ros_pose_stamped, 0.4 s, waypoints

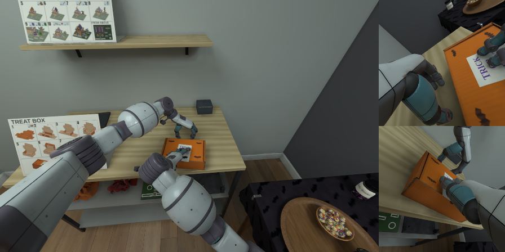R 547 48 47, 0 -22 -97, 94 -34 8, 36, tips 72 128 92, 36 179 117, 6 191 124. L 797 15 48, 0 0 -100, -3 100 0, 60, tips 21 -18 153, 30 -98 155, 6 -98 154. Base. Camera 129 -1 705, 76 -1 -65, -1 -100 0
right_pose: {position: {x: 0.5471, y: 0.0476, z: 0.0468}, orientation: {x: 0.817, y: 0.566, z: -0.062, w: 0.093}}
right_gripper: {position: 0.0362}
right_thumb: {thumb_x: 0.0721, thumb_y: 0.1281, thumb_z: 0.0918}
right_index: {index_x: 0.0365, index_y: 0.1787, index_z: 0.1174}
right_middle: {middle_x: 0.0056, middle_y: 0.1906, middle_z: 0.1243}
left_pose: {position: {x: 0.7973, y: 0.0148, z: 0.0479}, orientation: {x: -0.015, y: 1.000, z: 0.002, w: 0.001}}
left_gripper: {position: 0.0599}
left_thumb: {thumb_x: 0.0208, thumb_y: -0.0176, thumb_z: 0.1534}
left_index: {index_x: 0.0298, index_y: -0.0976, index_z: 0.1549}
left_middle: {middle_x: 0.0055, middle_y: -0.0982, middle_z: 0.1545}
base: {forward: 0.0000, left: 0.0000, turn_left: 0.000}

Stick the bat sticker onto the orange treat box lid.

right_pose: {position: {x: 0.5750, y: 0.0436, z: 0.0596}, orientation: {x: 0.815, y: 0.569, z: -0.070, w: 0.083}}
right_gripper: {position: 0.0329}
right_thumb: {thumb_x: 0.0728, thumb_y: 0.1285, thumb_z: 0.0919}
right_index: {index_x: 0.0386, index_y: 0.1739, index_z: 0.1231}
right_middle: {middle_x: 0.0076, middle_y: 0.1877, middle_z: 0.1280}
left_pose: {position: {x: 0.7976, y: 0.0147, z: 0.0473}, orientation: {x: -0.015, y: 1.000, z: 0.002, w: 0.000}}
left_gripper: {position: 0.0605}
left_thumb: {thumb_x: 0.0209, thumb_y: -0.0174, thumb_z: 0.1534}
left_index: {index_x: 0.0298, index_y: -0.0978, index_z: 0.1549}
left_middle: {middle_x: 0.0055, middle_y: -0.0980, middle_z: 0.1544}
